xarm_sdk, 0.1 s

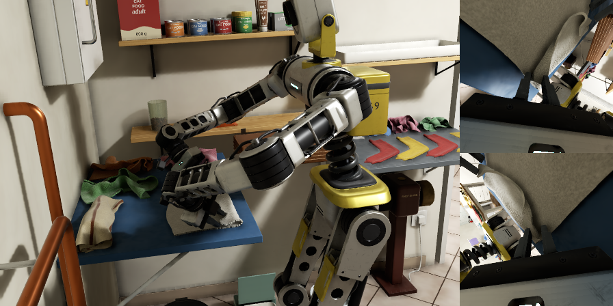R 362 -141 32, -52 48 -71, 52 -48 -71, 20. L 353 85 32, -48 -52 -71, -47 -52 71, 23. Base. Camera 452 1213 588, -12 -94 -31, -99 14 -5
right.set_servo_cartesian([361.9, -140.5, 31.8, -134.8, -0.3, 47.3])
right.set_gripper_position(157)
left.set_servo_cartesian([352.9, 84.8, 31.9, 134.9, 0.2, -42.4])
left.set_gripper_position(178)
base.move(0.0, 0.0, 0.0)

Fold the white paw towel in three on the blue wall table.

right.set_servo_cartesian([369.6, -147.9, 33.3, -134.9, 0.0, 47.3])
left.set_servo_cartesian([359.9, 92.2, 32.8, 134.9, 0.3, -42.3])
left.set_gripper_position(189)
